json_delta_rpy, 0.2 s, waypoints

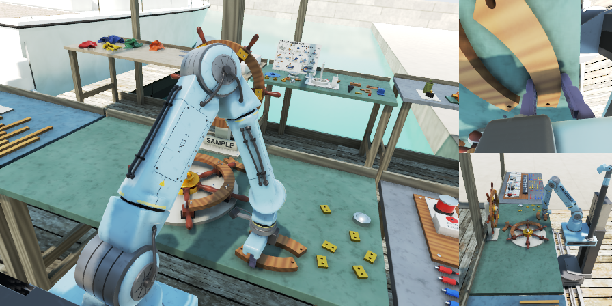R 367 -201 15, 0 0 -100, -99 10 0, 35. Base. Camera -251 -288 651, 84 26 -48, 34 -94 8

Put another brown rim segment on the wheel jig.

{"arm": {"position": {"x": 1.2, "y": 6.4, "z": 31.5}, "rotation": {"roll": -0.1, "pitch": 0.4, "yaw": 0.0}, "grip": 0.00}, "base": {"forward": -0.1, "left": 0.3, "turn_left": 0.0}}
